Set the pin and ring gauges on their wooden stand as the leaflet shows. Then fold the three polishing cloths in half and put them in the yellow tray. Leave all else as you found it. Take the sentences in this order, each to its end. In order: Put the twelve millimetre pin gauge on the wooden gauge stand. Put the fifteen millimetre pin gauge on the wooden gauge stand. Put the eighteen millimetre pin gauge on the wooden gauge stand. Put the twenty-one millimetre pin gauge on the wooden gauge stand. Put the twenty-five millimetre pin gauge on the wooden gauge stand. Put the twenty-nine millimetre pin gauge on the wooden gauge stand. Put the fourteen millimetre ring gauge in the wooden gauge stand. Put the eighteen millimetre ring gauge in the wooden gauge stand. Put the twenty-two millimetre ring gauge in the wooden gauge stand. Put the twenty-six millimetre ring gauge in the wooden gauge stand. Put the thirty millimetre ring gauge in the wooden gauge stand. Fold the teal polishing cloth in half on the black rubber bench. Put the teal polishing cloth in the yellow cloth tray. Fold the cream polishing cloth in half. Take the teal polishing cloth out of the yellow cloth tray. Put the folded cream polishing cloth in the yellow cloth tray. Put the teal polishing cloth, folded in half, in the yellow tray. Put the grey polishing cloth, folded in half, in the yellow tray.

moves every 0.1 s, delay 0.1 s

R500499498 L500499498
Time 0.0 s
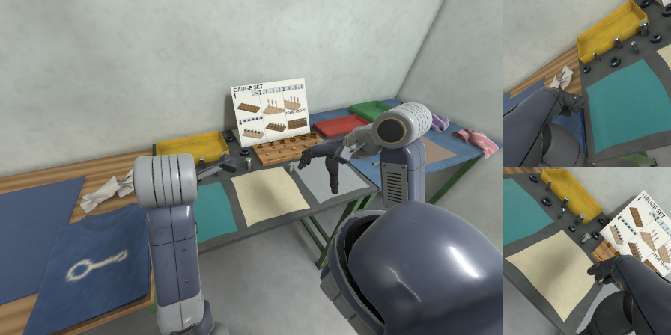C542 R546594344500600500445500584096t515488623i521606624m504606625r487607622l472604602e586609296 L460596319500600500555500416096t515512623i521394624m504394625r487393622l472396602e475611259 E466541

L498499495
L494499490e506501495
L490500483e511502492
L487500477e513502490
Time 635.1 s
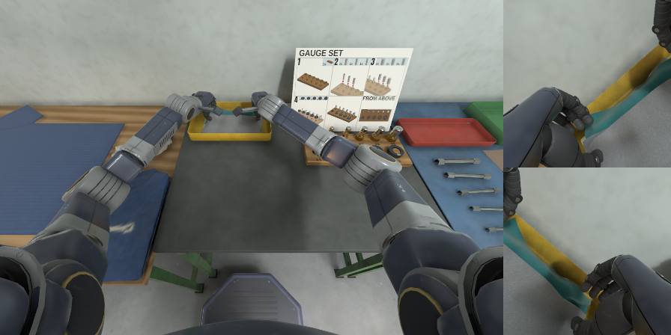C555 R507629411496594534487465593035t515522624i521572625m504572625r487573622l473575609e565589308 L461629412506594534482534408036t515479624i521428625m504428625r487427621l472425609e416595300 E500554

R502484503495500500500 L500484502495500500500e502481512
R502484502496500500500 L499484501496500500500
R502485500496500500500 L499485501497500500500
R502484500497500500500 L499484500497500500500
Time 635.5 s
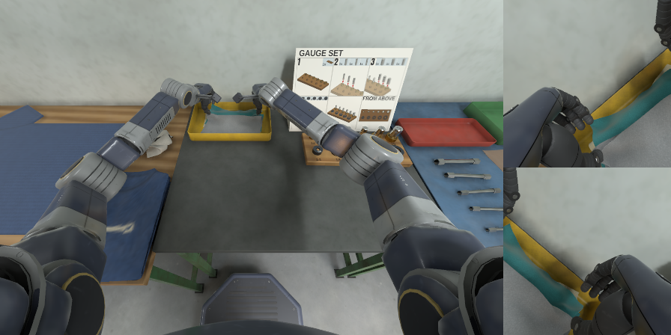C555 R508622412496596527487472595035t515522624i521572625m504572625r487573622l473575609e564583311 L460622413506596527482528406036t515479624i521428625m504428625r487427621l472425609e416588304 E500554

R502485500498500500500 L499484499497500501500
R502485499498500500500 L498485499498500501500
R502487498498500501500 L498487499498500500500
R502489499498500500500 L499489499
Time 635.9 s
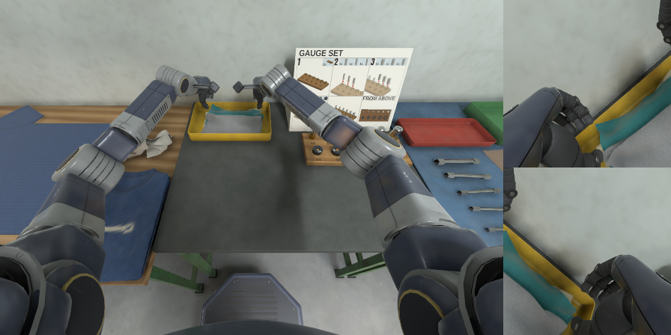C555 R508616412496597524487476596035t515522624i521572625m504572625r487573622l473575609e563579312 L459616413506597523482524405036t515479624i521428625m504428625r487427621l472425609e416584306 E500554

R502492499 L500492499499500500500
R501495499 L500496499
hold
hold
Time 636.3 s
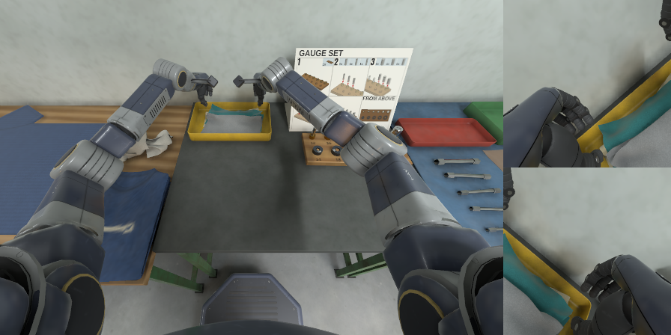C555 R509614412496597522487478597035t515522624i521572625m504572625r487573622l473575609e563577313 L459614413506597522482522404036t515479624i521428625m504428625r487427621l472425609e416582307 E500554

hold
R500498495499500500500t500497500i500503500m500503500r500503500l500502500 L499497495499500500500t500503500i500497500m500497500r500497500l500497500
R501497491497500500500t500495500i500505500m500505500r500505500l500504500 L498496491497500500500t500505500i500495500m500495500r500496500l500496500
R502495488495500501500t500494500i500505500m500505500r500505500l500505500 L497495488495500500500t500505500i500495500m500495500r500495500l500495500
R502493486494500501500e503493502 L497494486494500500500
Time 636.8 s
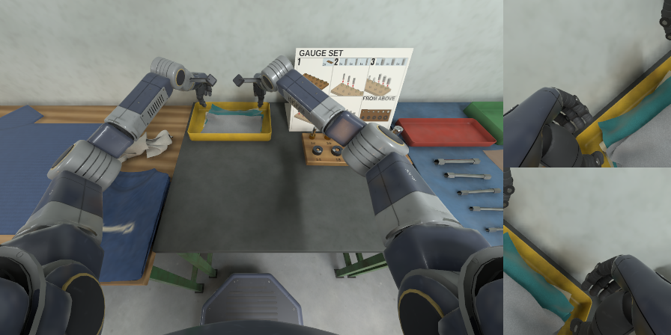C555 R509613410496598519487481597042t515518624i521576625m504576625r487576622l473578609e564577313 L458613411506598519482519404043t514482624i521424625m504424625r487424621l472422609e415582307 E500554

R502493484493500500500t500495500i500504500m500504500r500504500l500504500 L497493484493500500500t501505500i500496500m500496500r500495500l500496500
R501493482492500500500r500504500 L496493483492500500500l500496500
R502493483492500500500t500495500i500506500m500506500r500506500l500503500 L496493483492500500500t500506500i500495500m500495500r500495500l501497500
R502493485493500500500t500497500i500503500m500503500r500503500l500503500 L496493484493500500500t500503500l500497500
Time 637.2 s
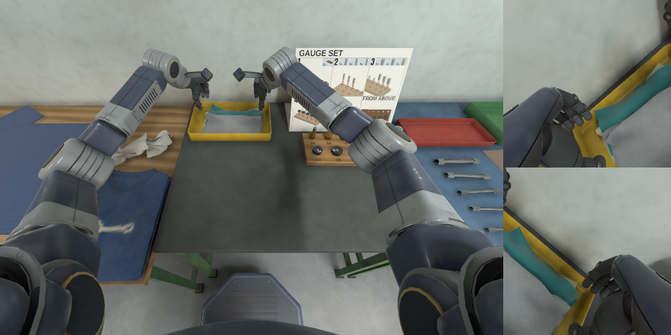C555 R509610403495600508487491599052t515513624i521580625m504580625r487581622l473583609e566575313 L456610404506600508482509402052t515487624i521420625m504420625r487419621l472417609e413580307 E500554

R502495487494500500500t500495500i500506500m500506500r500505500l500506500 L497494487494501500500t500505500i500494500m500494500r500495500l500495500e497492501
R501496490496499500500t500496500i500504500 L498496491496501500500t500504500
L499498495498500500500l500497500
R500499498499500500500
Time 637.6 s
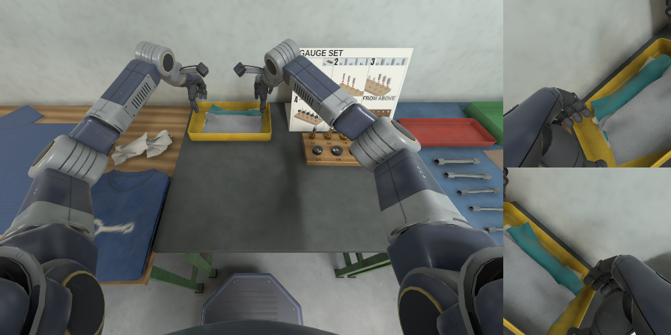C555 R510608398495600501487498599063t515508624i521586625m504586625r487586622l472589609e567574313 L455609400505600500481502402064t515492624i521414625m504414625r487414621l472411609e411577306 E500554

hold
hold
R501498492t500497500i500503500m500503500r500503500l500502500 L499498492t500503500i500497500m500497500r500497500l500498499
R501497485t500496500r500504500l500503499 L498496485t500504500r500496500l500497499
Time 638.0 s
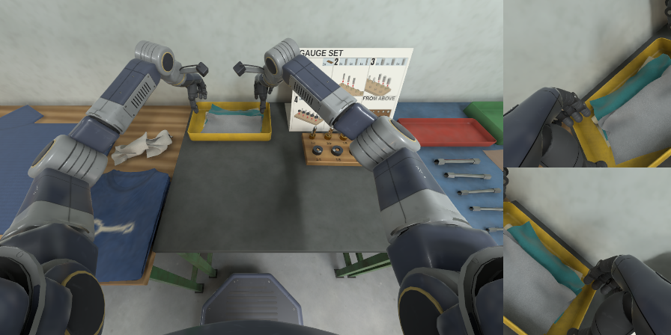C555 R510608398495600500487499599064t515507624i521587625m504587625r487587622l473589609e567574313 L455608399505600500481501402065t515493624i521413625m504413625r487413621l472411609e411577306 E500554

R502496478t500494500i500505500m500505500r500505500l500504499 L498495478t500505500i500495500m500495500r500495500l500495499
R502494473t500497500i500503500m500503500 L497495473i500497500m500497500l500497499
R502494469t500495500i500505500m500505500r500505500l500504498e517503494 L496494470t500505500i500495500m500495500r500495500l500497499
R502494467 L495493468i500497500
